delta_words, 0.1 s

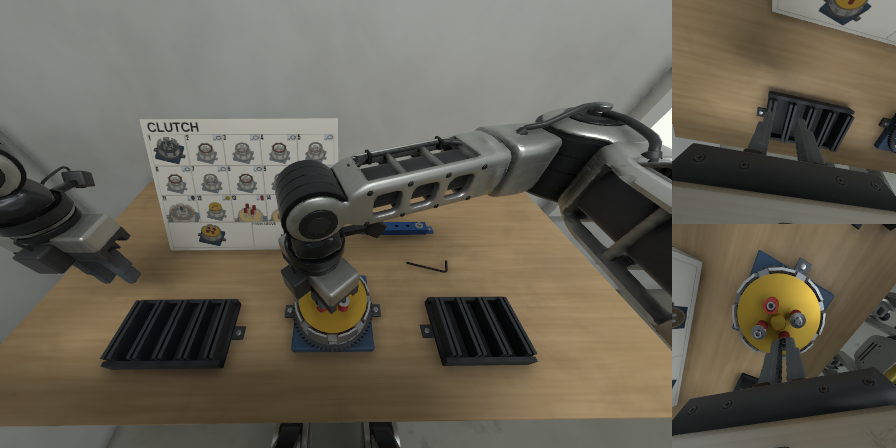R -25 350 163, 0 100 1, 66 1 -75, 8. L -360 328 191, 0 100 0, 100 0 0, 30. Base. Head 0 47. Camera 1311, 0 73 68, 100 0 0

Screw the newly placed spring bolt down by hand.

R down 2 cw 7 close 8 L right 0 B500500500
